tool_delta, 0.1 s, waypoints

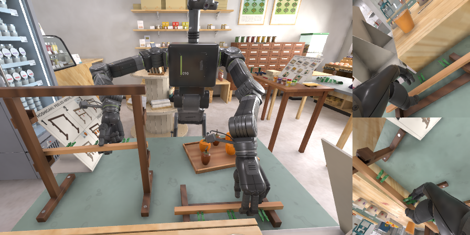R -235 302 424, 19 1 -98, 1 100 1, 10, tips 15 33 124, 23 58 126, 6 58 125, -10 43 56, -22 42 51. L 189 429 326, -1 100 1, -5 -1 100, 34, tips 15 -22 125, 24 -72 125, 7 -71 125, -10 -40 66, -22 -39 59. Base. Camera 491, 0 43 90, 100 1 0

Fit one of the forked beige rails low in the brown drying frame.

R501512505500500500490t503527489i497485494m499486493r500499500l501499501 L500501523500500501499t500501500i500501500m499500500r500500500l500500499 B500500500
